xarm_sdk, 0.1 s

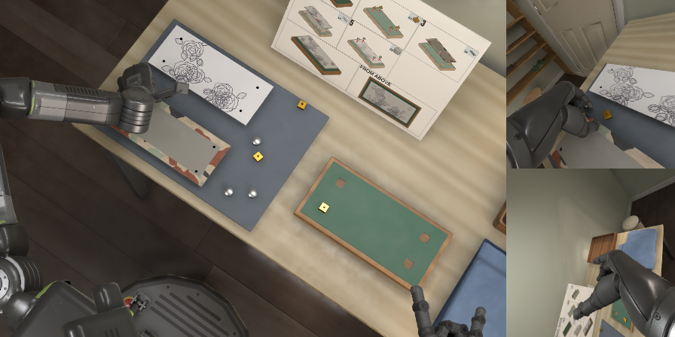R 384 -372 524, 90 42 -15, 32 -85 -42, 72, tips 15 -12 123, 16 105 124, 6 44 75, -10 40 66, -21 39 60. L 523 333 50, 18 -9 -98, -57 -82 -3, 15, tips 15 -26 124, 16 -68 125, 6 -43 74, -10 -40 66, -21 -39 59. Base. Camera 165 -166 1498, 22 14 -97, 57 -82 1
right.set_servo_cartesian([383.9, -372.0, 524.3, -109.2, -63.4, -47.8])
right.set_gripper_position(636)
right.move_thumb(15.1, -12.3, 123.0)
right.move_index(15.6, 105.5, 123.8)
right.move_middle(6.0, 43.6, 74.6)
right.move_ring(-10.1, 40.0, 65.8)
right.move_little(-21.0, 38.9, 59.8)
left.set_servo_cartesian([522.8, 332.8, 49.6, -178.2, -11.3, -35.3])
left.set_gripper_position(129)
left.move_thumb(14.9, -26.1, 124.5)
left.move_index(15.5, -68.1, 125.3)
left.move_middle(6.2, -43.3, 74.4)
left.move_ring(-9.8, -40.1, 65.9)
left.move_little(-21.0, -39.0, 59.4)
base.move(0.0, 0.0, 0.0)

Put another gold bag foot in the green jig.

right.set_servo_cartesian([383.8, -371.9, 524.3, -109.2, -63.4, -47.8])
right.set_gripper_position(633)
right.move_thumb(14.9, -12.0, 123.1)
right.move_index(15.7, 105.7, 124.2)
right.move_middle(6.2, 43.1, 75.2)
right.move_ring(-10.3, 40.5, 66.1)
right.move_little(-21.5, 39.0, 60.3)
left.set_servo_cartesian([529.9, 327.2, 42.2, -178.1, -11.0, -36.8])
left.set_gripper_position(125)
left.move_thumb(14.7, -26.2, 124.5)
left.move_index(14.5, -67.0, 125.2)
left.move_middle(6.2, -43.9, 73.8)
left.move_ring(-9.8, -40.0, 65.9)
left.move_little(-21.6, -39.2, 59.1)
base.move(0.0, 0.1, 0.0)
